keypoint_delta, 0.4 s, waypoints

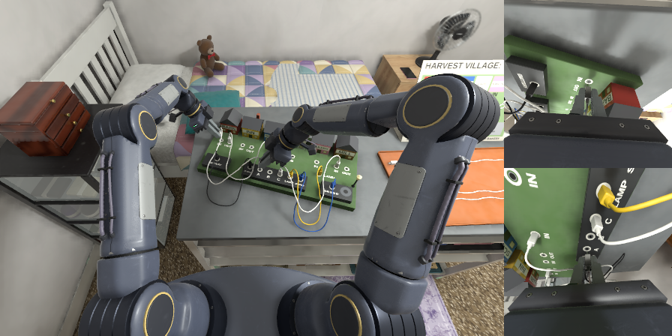R 37 610 461, -52 86 1, -3 0 -100, 11. L -133 629 618, 51 86 -1, 3 0 100, 11. Base. Head 0 54. Camera 697, 0 81 58, 100 0 0

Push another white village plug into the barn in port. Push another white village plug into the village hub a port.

R500504501500500489501500511 L502504501499500489499500511 B500500500
